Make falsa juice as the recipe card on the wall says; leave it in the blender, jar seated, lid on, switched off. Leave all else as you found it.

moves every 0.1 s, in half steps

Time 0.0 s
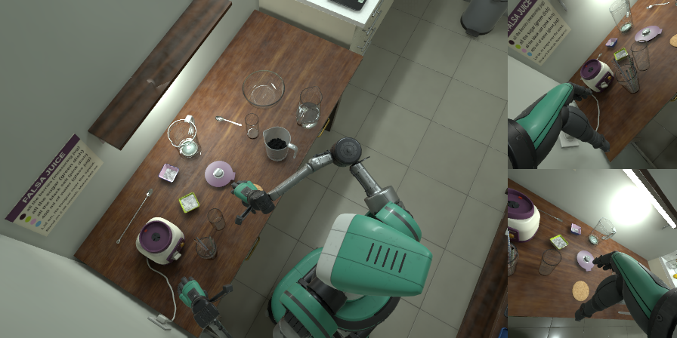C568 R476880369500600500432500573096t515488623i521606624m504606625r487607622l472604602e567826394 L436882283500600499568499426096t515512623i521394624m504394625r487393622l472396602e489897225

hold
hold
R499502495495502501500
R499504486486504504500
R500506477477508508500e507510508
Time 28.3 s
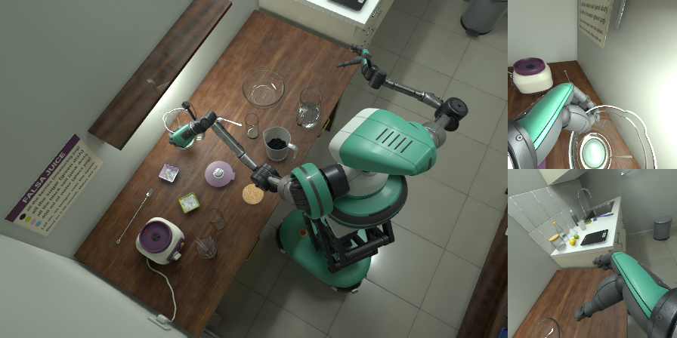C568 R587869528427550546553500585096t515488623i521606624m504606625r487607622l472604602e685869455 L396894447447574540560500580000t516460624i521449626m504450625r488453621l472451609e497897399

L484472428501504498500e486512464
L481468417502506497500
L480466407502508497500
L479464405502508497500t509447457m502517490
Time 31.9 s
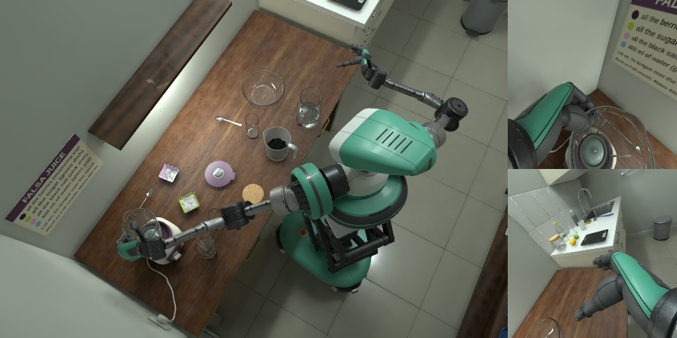C568 R587869528427550546553500585096t515488623i521606624m504606625r487607622l472604602e685869455 L370871332470573561585491552000t515461624i521449626m504450625r488452621l472451609e468876353

L502508501
L502508501
L503508499
L503508499
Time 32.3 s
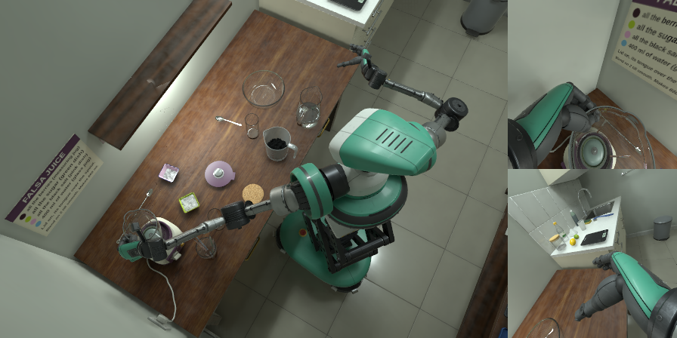C568 R587869528427550546553500585096t515488623i521606624m504606625r487607622l472604602e685869455 L370873332470573562585491552000t515460624i521449626m504450625r488453621l472451609e469877353

L503512499
L500516500
L498498499501500498500
hold
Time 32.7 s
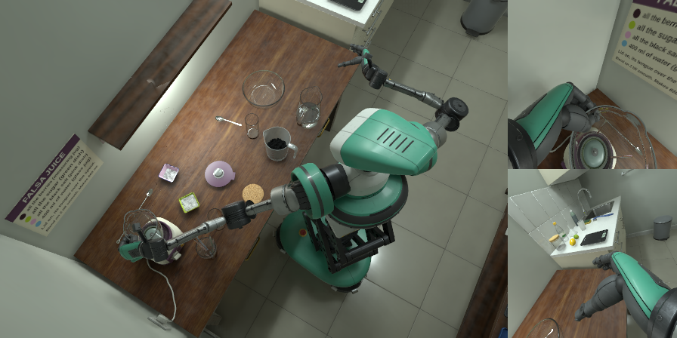C568 R588869528427550546553500585096t515488623i521606624m504606625r487607622l472604602e685869455 L370873332469572562585491552000t516461624i521449626m504450625r488453621l472451609e469877354

L497498501
hold
hold
hold
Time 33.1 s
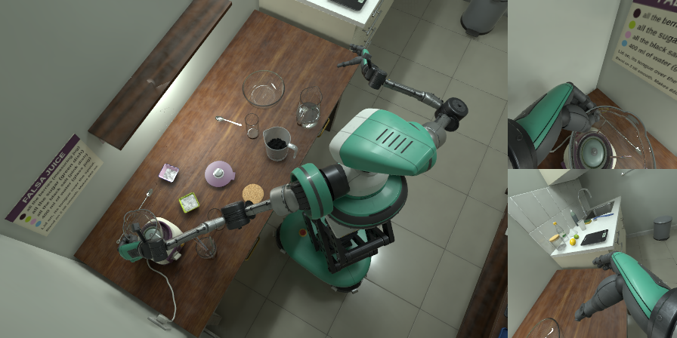C568 R587869528427550546553500585096t515488623i521606624m504606625r487607622l472604602e685869455 L370873332470572562585491552000t516461624i521449626m504450625r488453621l472451609e469877354

hold
L498498503
L496496507
L499498506
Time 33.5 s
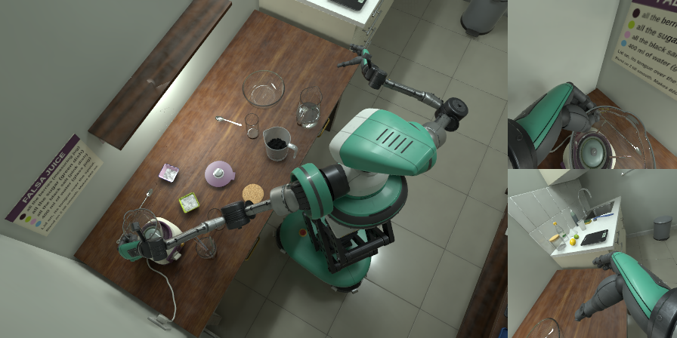C568 R587868528427550546553500585096t515488623i521606624m504606625r487607622l472604602e685869455 L369873333470573562585491552000t515461624i521449626m504450625r488453621l472451609e469877354

L500500504
L500504500
L500508500
L500510500
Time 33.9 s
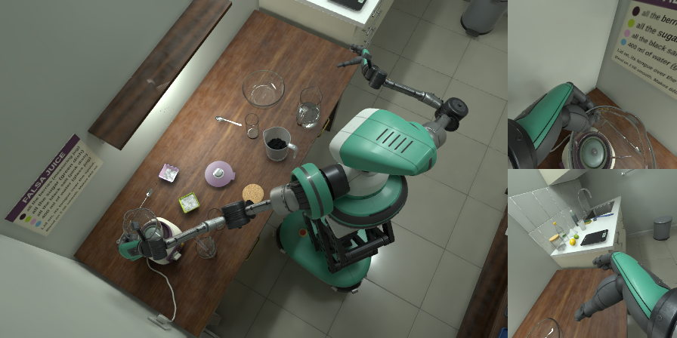C568 R587869528427550546553500585096t515488623i521606624m504606625r487607622l472604602e685869455 L369874333470572562585491552000t515461624i521449626m504450625r488453621l472451609e469878354

L501506498
L501506498
L503508499
L503510499
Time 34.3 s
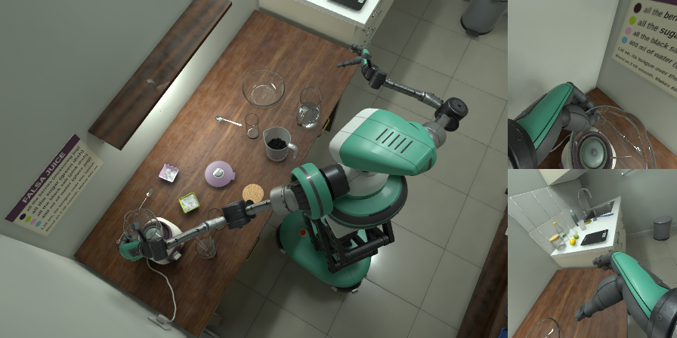C568 R587868528427550546553500585096t515488623i521606624m504606625r487607622l472604602e685869455 L369876333470572562585491552000t515461624i521449626m504450625r488453621l472451609e470879355

L503510499
L500510500
L502512501
L499514502
